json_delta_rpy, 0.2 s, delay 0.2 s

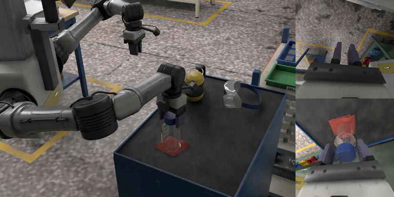R 559 -104 128, 0 0 -100, 77 -63 0, 66. L 390 288 205, 0 0 -100, -40 -92 0, 20. Base. Camera 604 -1106 863, -10 83 -54, 99 9 -5

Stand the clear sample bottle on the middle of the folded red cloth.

{"right": {"position": {"x": -1.1, "y": -1.1, "z": 21.9}}}
